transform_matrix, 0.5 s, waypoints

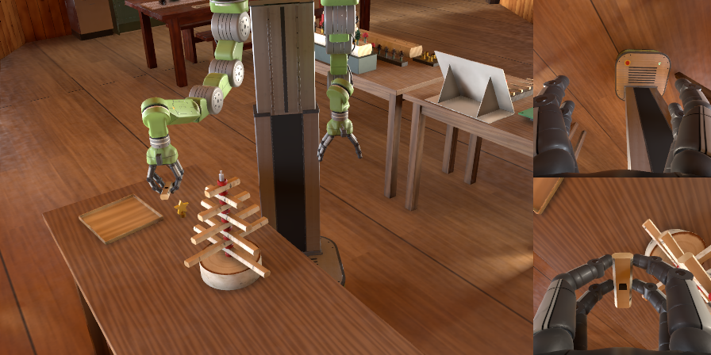R 565 -430 275, 1 0 -100, 8 100 0, 20, tips 19 -17 146, 18 19 146, -18 19 146, -18 -17 146. L 252 172 186, 0 0 -100, 0 -100 0, 126, tips 18 74 147, 18 -74 147, -18 -74 147, -18 74 147. Base. Camera 2102 -140 1131, -88 2 -48, 5 100 -6
right matrix: -0.997 0.075 0.007 0.565 0.075 0.997 -0.005 -0.430 -0.007 -0.004 -1.000 0.275; gripper: 0.020; thumb: 0.019 -0.017 0.146; index: 0.018 0.019 0.146; middle: -0.018 0.019 0.146; ring: -0.018 -0.017 0.146
left matrix: 1.000 0.000 -0.003 0.252 0.000 -1.000 0.001 0.172 -0.003 -0.001 -1.000 0.186; gripper: 0.126; thumb: 0.018 0.074 0.147; index: 0.018 -0.074 0.147; middle: -0.018 -0.074 0.147; ring: -0.018 0.074 0.147
base: 0.000 0.000 0.000

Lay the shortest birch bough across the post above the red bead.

right matrix: -0.855 -0.519 0.001 0.601 -0.519 0.855 -0.001 -0.345 -0.001 -0.002 -1.000 0.376; gripper: 0.005; thumb: 0.019 0.001 0.139; index: 0.018 -0.007 0.135; middle: -0.018 -0.006 0.135; ring: -0.018 0.006 0.135
